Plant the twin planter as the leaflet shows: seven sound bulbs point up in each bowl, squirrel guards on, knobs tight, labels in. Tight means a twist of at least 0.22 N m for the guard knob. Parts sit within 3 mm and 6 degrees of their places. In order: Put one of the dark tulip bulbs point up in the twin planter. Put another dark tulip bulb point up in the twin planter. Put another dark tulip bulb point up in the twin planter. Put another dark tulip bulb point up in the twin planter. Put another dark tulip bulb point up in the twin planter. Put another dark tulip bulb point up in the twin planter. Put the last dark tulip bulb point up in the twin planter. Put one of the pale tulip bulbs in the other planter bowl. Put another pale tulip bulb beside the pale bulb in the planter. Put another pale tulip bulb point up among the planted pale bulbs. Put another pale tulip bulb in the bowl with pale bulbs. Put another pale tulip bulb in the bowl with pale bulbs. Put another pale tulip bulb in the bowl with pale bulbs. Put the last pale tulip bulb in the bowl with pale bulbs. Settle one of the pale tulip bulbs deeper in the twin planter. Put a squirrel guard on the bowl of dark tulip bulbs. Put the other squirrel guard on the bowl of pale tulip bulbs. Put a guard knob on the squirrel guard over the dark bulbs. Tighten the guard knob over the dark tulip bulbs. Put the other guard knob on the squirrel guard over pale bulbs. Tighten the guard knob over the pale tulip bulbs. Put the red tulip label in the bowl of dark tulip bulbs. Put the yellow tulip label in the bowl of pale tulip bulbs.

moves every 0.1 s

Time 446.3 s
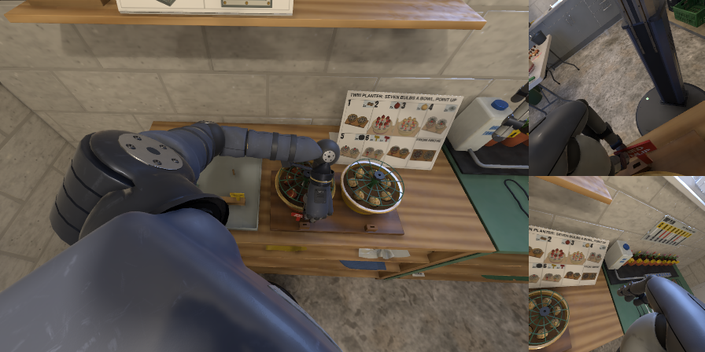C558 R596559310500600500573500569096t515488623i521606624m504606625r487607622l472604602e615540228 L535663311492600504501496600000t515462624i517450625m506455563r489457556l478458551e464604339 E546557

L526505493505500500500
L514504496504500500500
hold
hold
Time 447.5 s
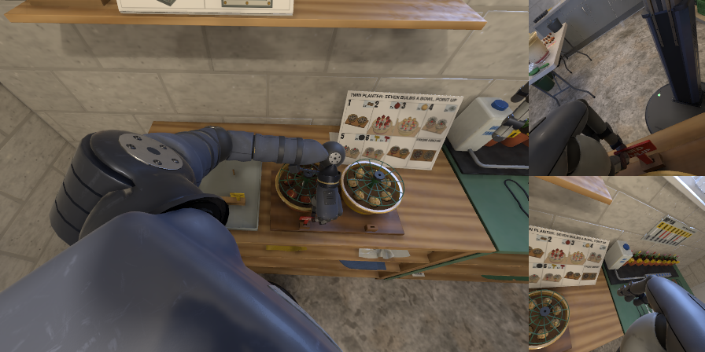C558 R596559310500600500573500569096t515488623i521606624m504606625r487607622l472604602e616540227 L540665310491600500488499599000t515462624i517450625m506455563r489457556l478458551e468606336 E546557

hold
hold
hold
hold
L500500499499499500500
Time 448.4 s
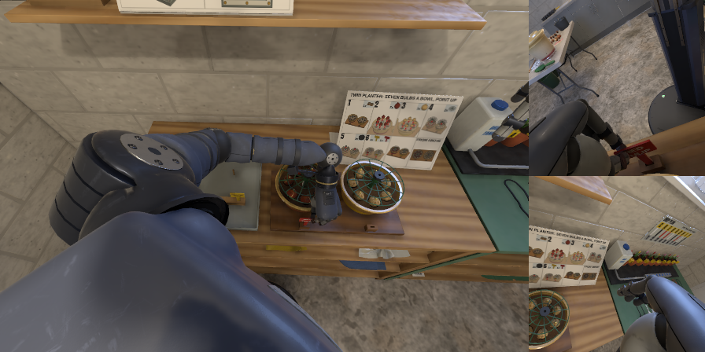C558 R596559310500600500573500569096t515488623i521606624m504606625r487607622l472604602e615540228 L540667310491600498485501599000t515462624i517450625m506455563r489457556l478458551e467607336 E546557

L500505500
L500506501
L500506501
L500505500
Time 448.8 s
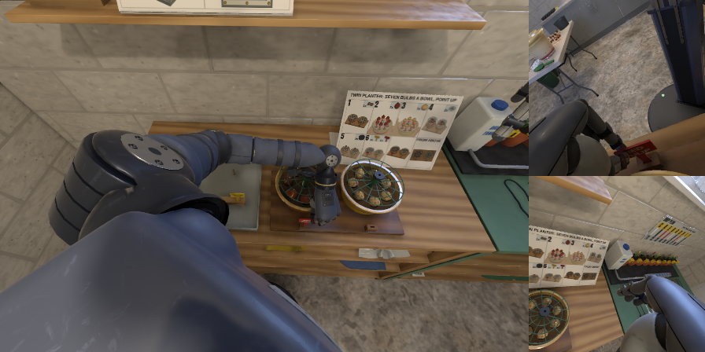C558 R596559310500600500573500569096t515488623i521606624m504606625r487607622l472604602e616540228 L540669310491600498485501599000t515462624i517450625m506455563r489457556l478458551e468608335 E546557

L500505500
L500506501
L500505500
L500503500
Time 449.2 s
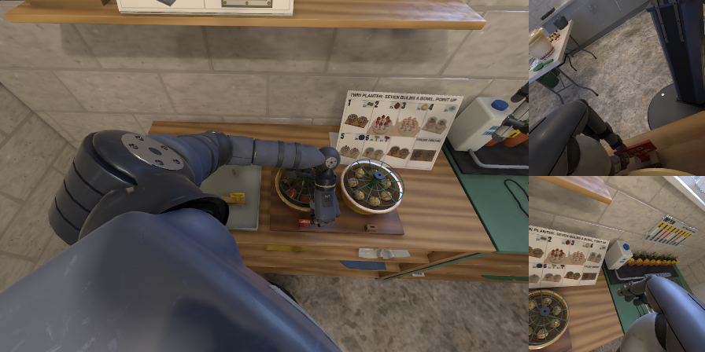C558 R596559311500600500573500569096t515488623i521606624m504606625r487607622l472604602e615540228 L540671310491600498485501599000t515462624i517450625m506455563r489457556l478458551e468608335 E546557

Lt504488496
hold
hold
Lt502493498i500506498
Lt500499500i500501500
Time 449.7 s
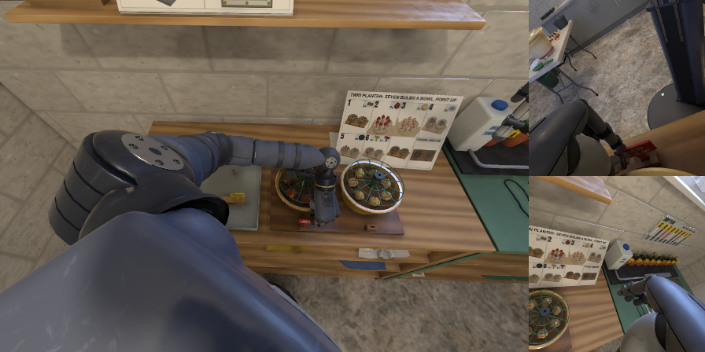C558 R596559311500600500573500569096t515488623i521606624m504606625r487607622l472604602e615540228 L540671310491600498485500599000t515463624i517449625m506455563r489457556l478458551e468608335 E546557

Lt500501500i500499500
Lt500502500i500498501
Lt501503499i500496500
Lt501503499i500495500
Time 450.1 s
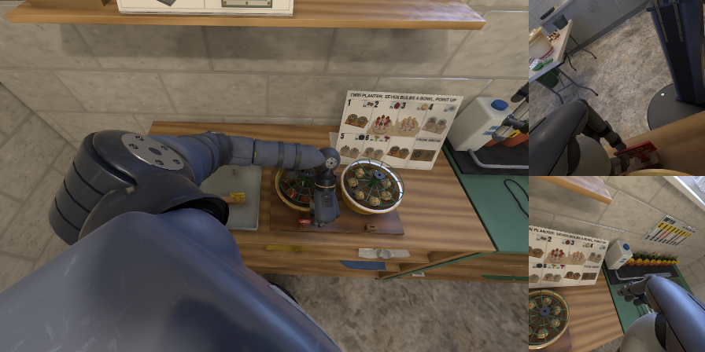C558 R596559311500600500573500569096t515488623i521606624m504606625r487607622l472604602e615540228 L540671310491600498485500599000t515465624i517447625m506455563r489457556l478458551e468608335 E546557

Lt501504500
hold
L499495503
L499485503t501503500
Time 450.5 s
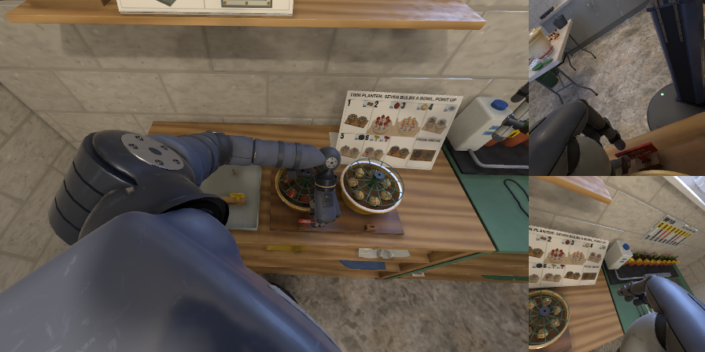C558 R596559311500600500573500569096t515488623i521606624m504606625r487607622l472604602e615540228 L540670310491600499485500599003t516467624i517444625m506455563r489457556l478458551e468608335 E546557

L494476503499500499500
L482472502497501497500t500499500i499497500m500500502r500502502l500501501
L466475504495502494500t499496500m500501507r500502506l501502505
L451486509494502493500m500501505r500500505l500501504
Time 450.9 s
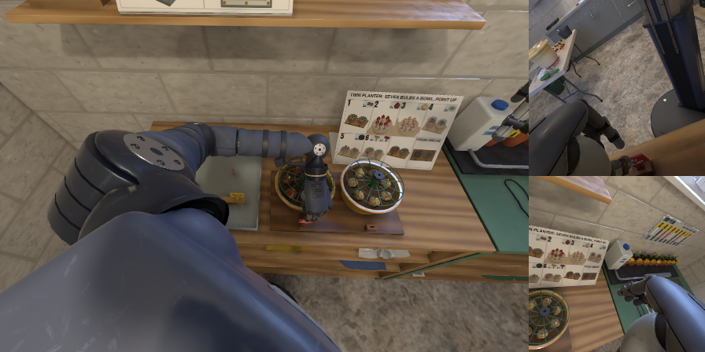C558 R596559311500600500573500569096t515488623i521606624m504606625r487607622l472604602e615540228 L530659312497600494487505599003t516467624i516442625m506456567r490459560l478460554e457604338 E546557

L441496514493502492500m500502505r500500503l501502504
L439502518493502492500m500501504r500500502l501502503e441473500
L440506520495502493500t500500501l501501503e448469499
L443509522497503493500m500500502r500500502
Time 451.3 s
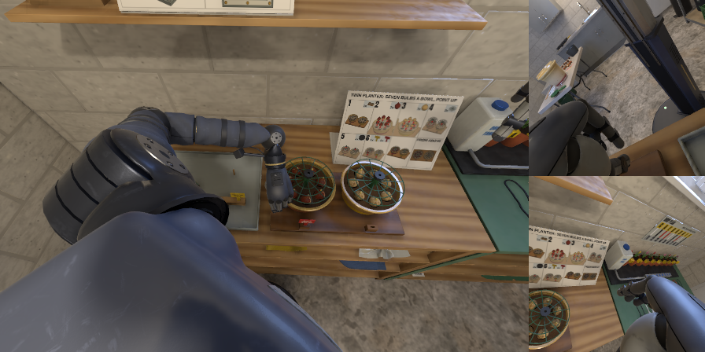C558 R596559310500600500573500569096t515488623i521606624m504606625r487607622l472604602e616540227 L505660319508599486491515599001t515465624i516441626m506457572r490459563l479461558e433593338 E546557

L444510524499504493500m500500502r500500502l500500502
L445509526502504494500m500499502r500500502
L447508526504504494500r500500502
L452507524506505493500
